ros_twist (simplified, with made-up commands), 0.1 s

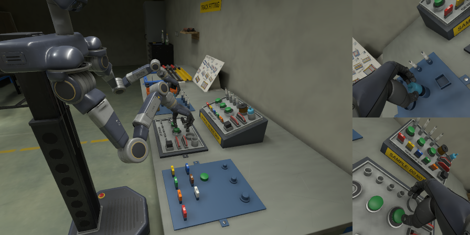R 490 -45 61, -1 -1 -100, 100 0 -1, 49, tips 15 15 125, 24 78 125, 6 79 125, -10 40 66, -22 39 60. L 525 342 85, 0 0 -100, -100 1 0, 21, tips 15 -29 124, 24 -64 125, 6 -65 125, -10 -43 56, -22 -42 51. Base. Camera 286 -843 544, 19 86 -47, 98 -22 -1

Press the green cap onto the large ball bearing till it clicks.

right_twist: {linear: {x: 0.002, y: -0.142, z: 0.031}, angular: {x: 0.00, y: -0.01, z: -0.13}}
right_gripper: {position: 0.050}
right_thumb: {thumb_x: 0.000, thumb_y: 0.000, thumb_z: 0.000}
right_index: {index_x: 0.000, index_y: 0.000, index_z: 0.000}
right_middle: {middle_x: 0.000, middle_y: 0.000, middle_z: 0.000}
right_ring: {ring_x: 0.000, ring_y: 0.000, ring_z: 0.000}
right_little: {little_x: 0.000, little_y: 0.000, little_z: 0.000}
left_twist: {linear: {x: -0.004, y: -0.092, z: 0.073}, angular: {x: 0.00, y: 0.00, z: 0.00}}
left_gripper: {position: 0.006}
left_thumb: {thumb_x: 0.000, thumb_y: 0.000, thumb_z: 0.000}
left_index: {index_x: 0.000, index_y: 0.000, index_z: 0.000}
left_middle: {middle_x: 0.000, middle_y: 0.000, middle_z: 0.000}
left_ring: {ring_x: 0.000, ring_y: 0.000, ring_z: 0.000}
left_little: {little_x: 0.000, little_y: 0.000, little_z: 0.000}
cmd_vel: {linear: {x: 0.000, y: 0.000}, angular: {z: 0.00}}
